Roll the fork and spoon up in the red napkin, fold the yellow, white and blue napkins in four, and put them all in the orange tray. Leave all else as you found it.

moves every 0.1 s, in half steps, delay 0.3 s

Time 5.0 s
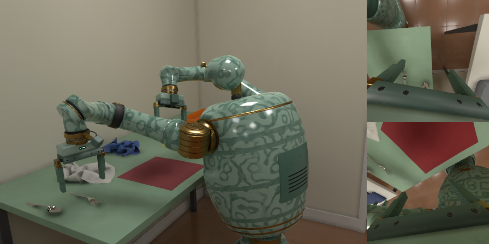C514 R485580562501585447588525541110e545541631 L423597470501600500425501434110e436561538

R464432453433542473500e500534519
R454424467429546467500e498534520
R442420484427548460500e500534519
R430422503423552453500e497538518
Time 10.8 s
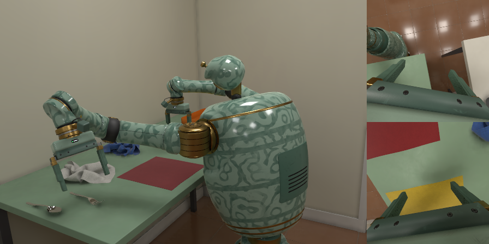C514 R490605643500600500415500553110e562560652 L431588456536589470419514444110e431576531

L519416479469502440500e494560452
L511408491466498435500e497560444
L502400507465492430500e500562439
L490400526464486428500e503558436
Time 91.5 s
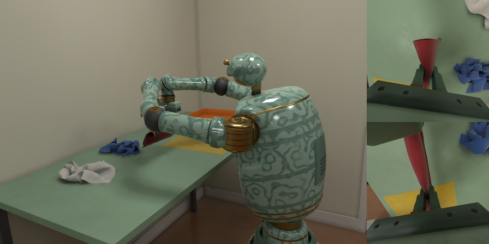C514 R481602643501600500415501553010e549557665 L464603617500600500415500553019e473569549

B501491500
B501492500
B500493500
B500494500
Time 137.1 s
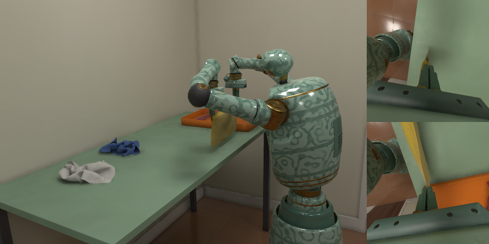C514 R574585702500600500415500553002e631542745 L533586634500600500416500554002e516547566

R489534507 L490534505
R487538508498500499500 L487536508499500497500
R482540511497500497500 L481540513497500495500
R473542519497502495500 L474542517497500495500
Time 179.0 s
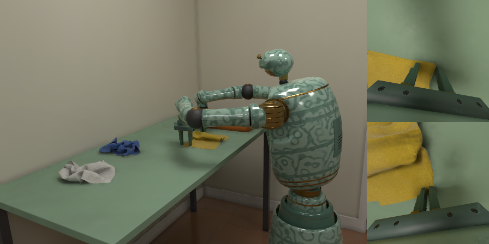C514 R525634715499600499413500548008e596577733 L499635667500600500415500552042e511581595

hold
hold
hold
hold
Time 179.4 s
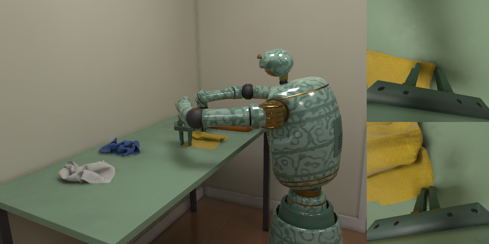C514 R525634715499600499413500548008e596577733 L499635667500600500415500552037e511581595

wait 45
L500504500500500500493
hold
hold
hold
L500506500500500500495
hold
hold
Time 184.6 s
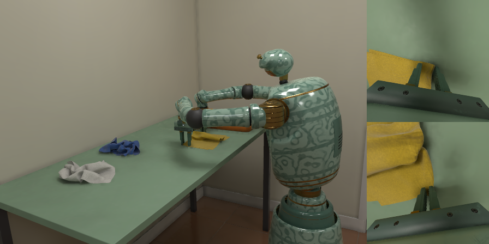C514 R525634715499600499413500548008e596577733 L499635667500600500415500552031e511581595

hold
L500506500499500502495
hold
hold
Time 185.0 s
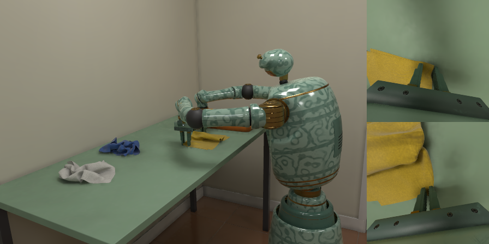C514 R525634715499600499413500548008e596577733 L499635667500600500415500552026e511581595

hold
L500506500500500500494
hold
hold
hold
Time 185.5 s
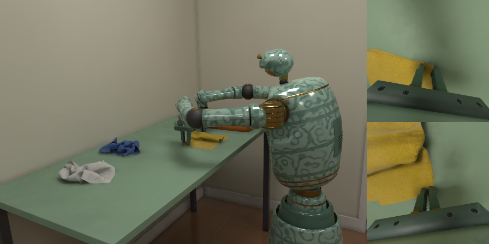C514 R525634715499600499413500548008e596577733 L499635667500600500415500552015e511581595

L498506499500500500495
hold
hold
hold
L500506500500498500497
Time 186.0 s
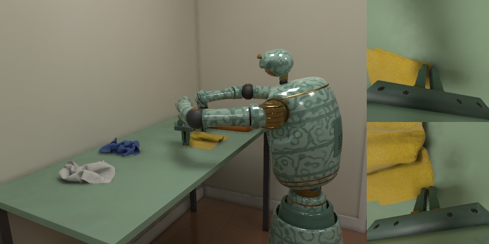C514 R525634715499600499413500548008e596577733 L499635667500600500415500552011e511581595

L500506500500498500497
L501506498500500500500
hold
L500506500500500500495
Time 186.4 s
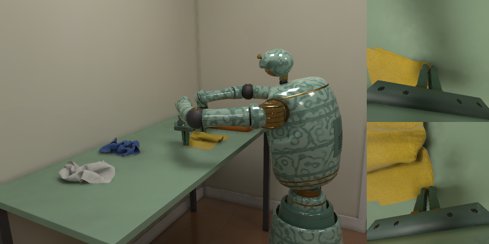C514 R525634715499600499413500548008e596577733 L499635667500600500414500552006e511581595

hold
hold
hold
hold
hold
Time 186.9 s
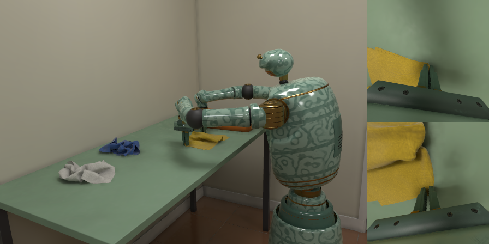C514 R525634715499600499413500548008e596577733 L499635667500600500415500552003e511581595

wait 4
R502498501 L501498498
R504492501 L499492497
R506486502 L497484495
R510482503 L498480493
R513482506501502498500 L499478491
R515480507500504500495 L499478489500502500500
R518478508500504500500 L498478485
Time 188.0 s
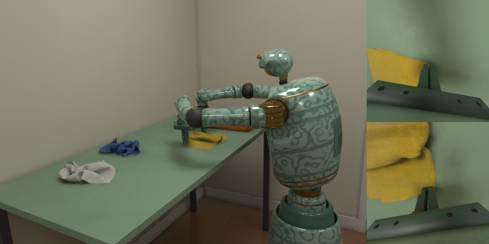C514 R526632715499600499413500549003e597575734 L499632666500600500414500552003e511580594

R522476509500504500500 L498478480
R527476513500504500500 L498476474
R531474516500504500500 L499476470500502500500
R534472517e531474522 L499474468
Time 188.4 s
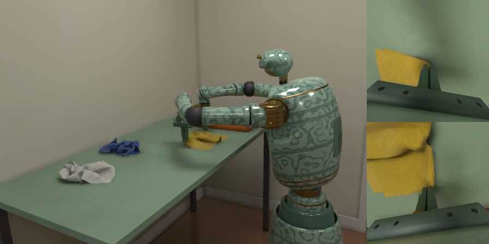C514 R530627717500600500414500551002e600572737 L498628663500600500415500553003e510577591

R534474517500504500500 L499474468
R524484510 L500484479
L501494490
R502500501501500498500
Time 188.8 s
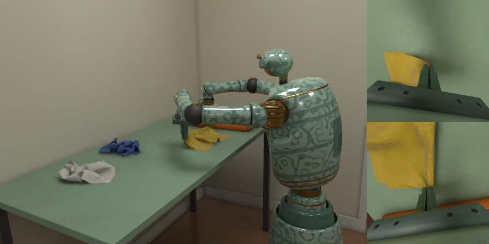C514 R537621721499600500416499554002e606568742 L498622656500600500415499553003e510574585

hold
hold
hold
R500500500
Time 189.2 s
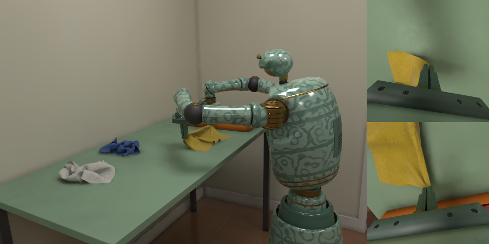C514 R538621721500600500416500554002e607567742 L498622655500600500415500553003e509574584

R503496499 L503496499
R515474492 L514476490
R529452486 L526452479
R538442480 L534442473
R540444479 L538444474
R538448480 L538446474
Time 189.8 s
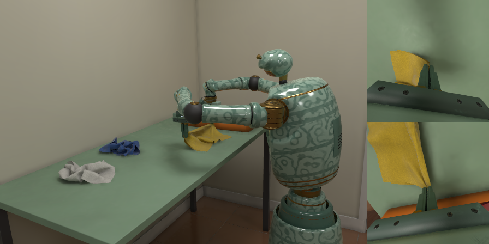C514 R540616720500600500416500554002e609564743 L500617654500600500415499553003e509570581

R540446479 L540444473
R543444476 L541444471
R544444474500500500500 L543444471
R544446474 L544446472
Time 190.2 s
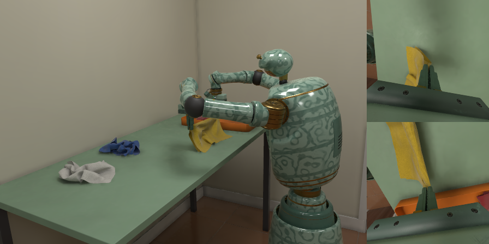C514 R548605715500600500415500553002e615556744 L508606648499600501415499553003e511562576

R546446475 L547446471
R546448473 L545448470
R546450473 L545452470
R544458474 L543460471
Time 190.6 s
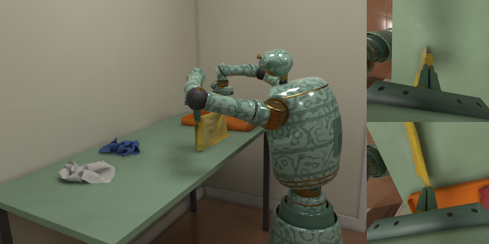C514 R557594709499600500415499553002e621548744 L517594643499600501415499553003e513553571

R541466475 L542466473
R539476477 L537474476
R534480479 L534480477
R531486480 L531486480e522464477
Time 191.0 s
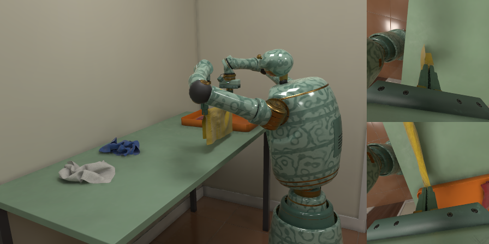C514 R566585704499600500415500553002e627541743 L526586637499600500415499553003e516547566

R528490484 L529490482e538440474
R520494490 L518494489e531452480
hold
hold
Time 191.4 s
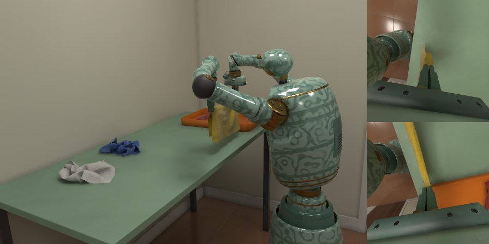C514 R573582700500600500415500553002e631538743 L532583633499600500415500553003e521539562

hold
hold
hold
hold
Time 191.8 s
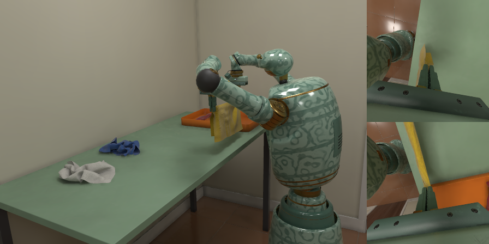C514 R574582699500600500415500553002e631538743 L533583632500600500415500553003e523536561

hold
hold
hold
hold
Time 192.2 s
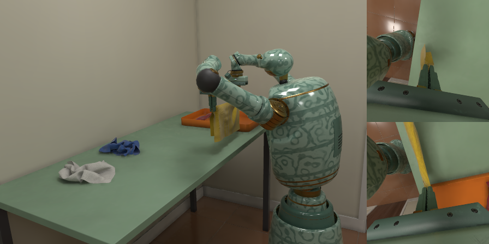C514 R574582699500600500415500553002e631537743 L533583632500600500415500553003e523536561

hold
hold
hold
hold
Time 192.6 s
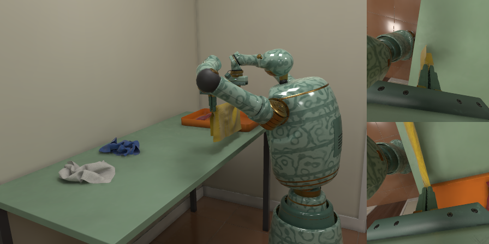C514 R574582699500600500415500553002e631537743 L533583632500600500415500553003e523536561

hold
hold
hold
hold
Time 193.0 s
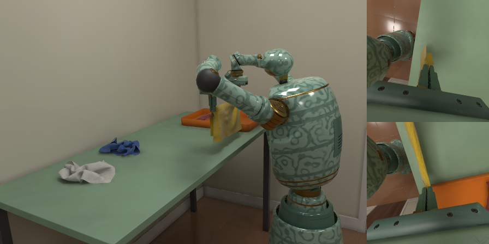C514 R574582699500600500415500553002e631537743 L533583632500600500415500553003e523536561

hold
hold
hold
hold
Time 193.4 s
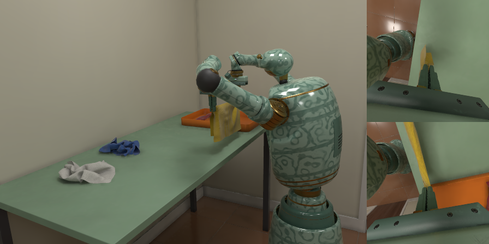C514 R574582699500600500415500553002e631537743 L533583632500600500415500553003e523536561

hold
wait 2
R499516502 L500514500
R497532503 L497532501
R492542504 L492540504
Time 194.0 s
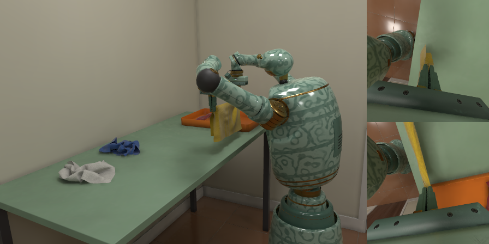C514 R574582699500600500415500553002e631537743 L533583632500600500415500553003e523536561

R490542505 L490542505
R486542510499500497500 L485542508499500497500
R481544515 L480544510497500495500
R473546519497500495500 L472546516495500494500
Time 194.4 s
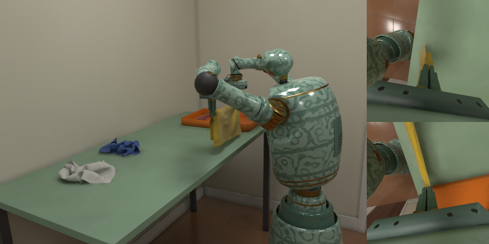C514 R572591700500600500415500553002e629542745 L532591633500600500415500553003e520540561

R468546521497500495500 L464546520497500495500
R463546524497500495500 L461544523497500495500
R463546524497500495500 L461544523497500495500
R465542525496500492500 L462542522495500494500
